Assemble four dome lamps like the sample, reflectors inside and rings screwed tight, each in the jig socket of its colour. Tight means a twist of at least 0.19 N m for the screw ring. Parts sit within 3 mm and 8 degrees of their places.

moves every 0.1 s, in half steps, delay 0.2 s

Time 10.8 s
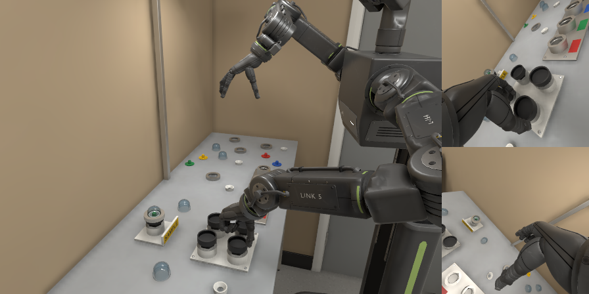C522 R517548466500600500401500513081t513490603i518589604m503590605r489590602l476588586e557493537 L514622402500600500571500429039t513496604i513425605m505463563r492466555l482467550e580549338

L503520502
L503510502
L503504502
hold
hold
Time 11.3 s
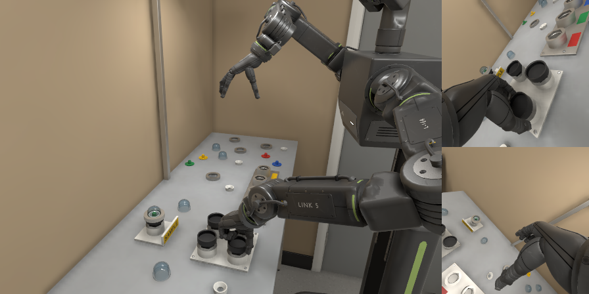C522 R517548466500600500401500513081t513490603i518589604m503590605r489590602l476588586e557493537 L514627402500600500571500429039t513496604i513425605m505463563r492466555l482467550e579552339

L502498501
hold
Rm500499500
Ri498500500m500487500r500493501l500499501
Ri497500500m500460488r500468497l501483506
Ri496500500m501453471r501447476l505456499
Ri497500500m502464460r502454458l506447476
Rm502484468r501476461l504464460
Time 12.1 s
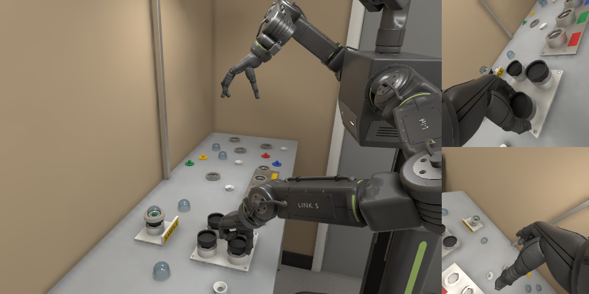C522 R517548466500600500401500513074t513490603i516589604m503562601r489570602l477578590e557493537 L514627402500600500571500429039t513496604i513425605m505463563r492466555l482467550e579552339

Ri499500500r500496477
Rr500499494l500501485
Rr501500498l501500497
R504504511500498500500t500505501i500495501r501500497l501500498 Lt500494500i500505500
R510512527500496500500t500511501i500489501e516490522 Lt500488500i500511500
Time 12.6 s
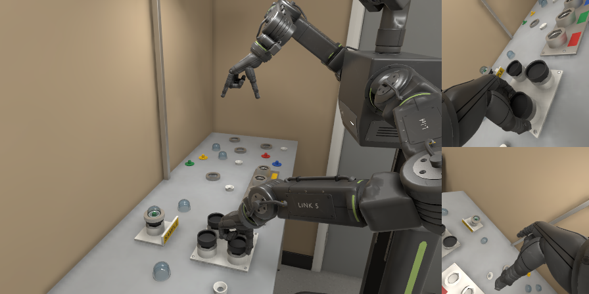C522 R517548466500600500401500513061t513489603i513589604m505537563r491534559l482533552e557493537 L514627402500600500571500429039t513496604i513425605m505463563r492466555l482467550e579552339

R513524550500492500500t500512501i500489501r500500497l500500498e530484540 Lt500488500i500512500
R514534572499488502500t500513500i500488500e535492561 Lt500489500i500512500
R511546590500484500500t500512500i500487500e533518584 Lt500497500i500504500m500500499
R505556608500482500500t500512500i500487500e534542602 Lt500491499i501510499m500500497r500500498l500500498
R502564616500482500500t500513500i500488500e539558611 L500486503t501485498i502514498l501500498
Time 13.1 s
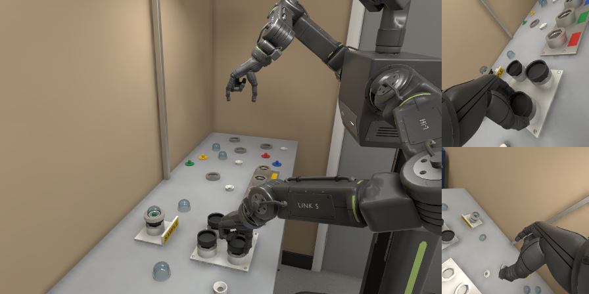C522 R518552475500600500400500508039t513504605i513574605m505537562r492534556l482533550e561491543 L514627402500600500571500429029t513490605i512432606m505463563r492466555l482467550e579552339

R501566620500482500500t500511500i500490500e548564613 L502462501m500500497r500500497
R506570619500480500500t500508500i500495500e557570607 L504436508t501483497i501516497m500500497l501500498
R513572617500480500500t500502500i500496500e568574600 L509414522r500500498
R524576612501480498500i499500500e577576594 L517410555m500500497r500500498l500500498
R535580608501480498500t500503499i500495499 L527424595
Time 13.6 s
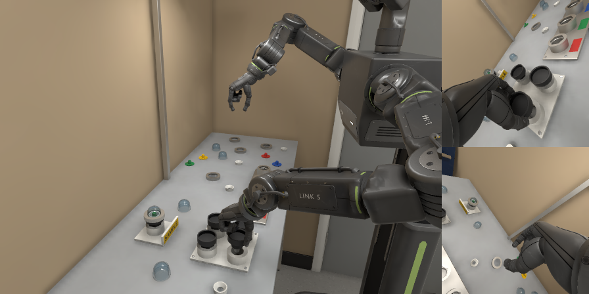C522 R518567500500600500400500493016t513520605i513559605m505537562r492534556l482533550e571503567 L514620403500600500571500429028t512489605i513433606m505463558r492467552l483467547e580550338

R546582599500480500500t500502500i500499500e594594577 L536446629m500500497r500500498l500500498
R557584592500480500500t500505499i500496499e608602570 L541466647e424574548
R568586583500480500500t500509498i501491498m500500498r500500498l500500498e617604557 L543480654m500500498r500500498l500500498
R580586574500480500500t500499500i500501500m499500500r500501500l500501500e625594540 L543490657
R587586564500482500500t500497501m500500501r500500501l500500501e629578528 L543498657
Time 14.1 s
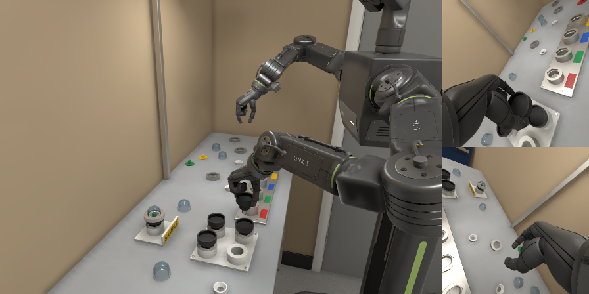C522 R527585522500600499402500478011t513523604i513555605m505537562r492534555l482533550e591522586 L520607426500600500571500429028t512490604i512433605m505463554r492467550l482467545e573555342

R592586558500482500500m500500501r500500501l500500501 L545504655m500499499r499499499l500499499e408588628
R592588553501482498500 L545510655e403554635
R593590549501482498500e615532493 L545514655502502501500e400518642
R587590547501482498500e594512487 L542520648e403492645
R578588546500484500500e570496490 L539524639r500499499l500499499e417478643
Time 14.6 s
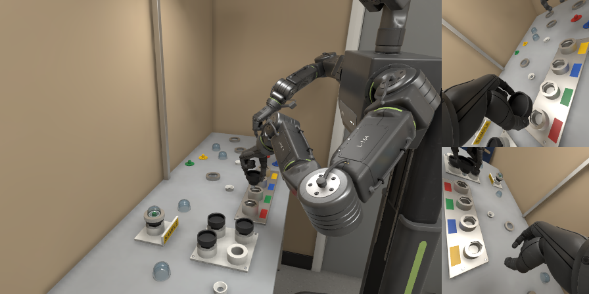C522 R545604536500600499407500464013t513522605i513557605m505537562r492534556l482533550e619539592 L529608460500600500571500430029t512490604i512433605m505462553r491466548l482466543e552574366

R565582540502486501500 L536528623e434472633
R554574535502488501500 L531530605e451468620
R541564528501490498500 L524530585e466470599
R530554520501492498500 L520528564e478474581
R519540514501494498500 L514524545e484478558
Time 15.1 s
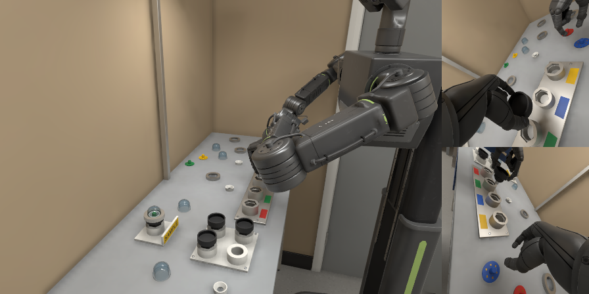C522 R560623545499600500411499454013t513521605i513557605m505537562r492534556l482533550e635540590 L537614489500600500571500429029t512490604i512433605m505462553r492465547l482465543e535571396

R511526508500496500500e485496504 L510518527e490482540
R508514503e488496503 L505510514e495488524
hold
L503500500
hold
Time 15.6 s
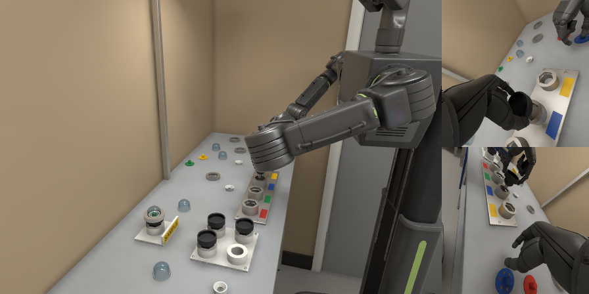C522 R564630548500600499413500450013t513521605i513557605m505537562r492534556l482533550e633540590 L539618498500600500570500429029t512490604i512433605m505462553r492465547l482465542e531566409

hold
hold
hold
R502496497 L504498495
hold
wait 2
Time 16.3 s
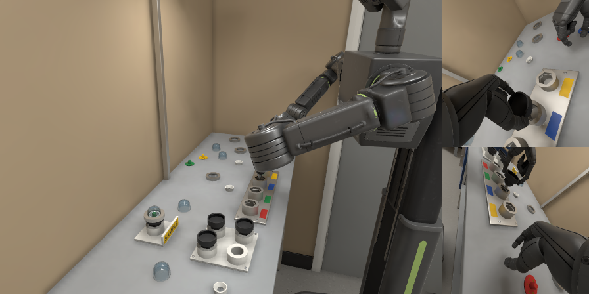C522 R564630548500600500413500450013t513521605i513557605m505537562r492534556l482533550e633540590 L539618498500600500570500429029t512490604i512433605m505462553r492465547l482465542e531566409

hold
R508498513
R515496534
R524494558
R528490573e524462491 Lt500484498r500499500
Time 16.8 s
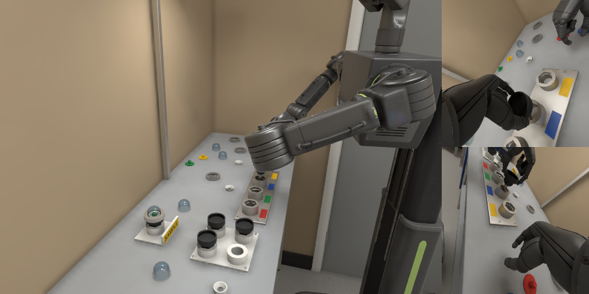C522 R564630549500600500413500450013t513521605i513557605m505537562r492534556l482533550e634539590 L539618498500600500570500429029t512490604i512433605m505462553r492465547l482465542e531566409

R526492576e523466492
R522496568
R516504552 L500498497
R514508535
R509506519
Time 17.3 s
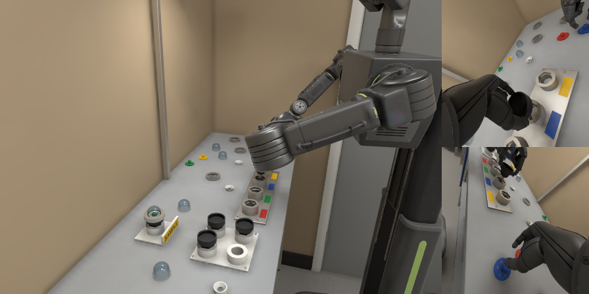C522 R569629564500600500413500450013t513521605i513557605m505537562r492534556l482533550e639533588 L540618498500600500570500429029t512490604i512433605m505462553r492464547l482465542e531566409

hold
hold
hold
R503510500 L501512498
R503522500 L501524498
R503528500 L501532498
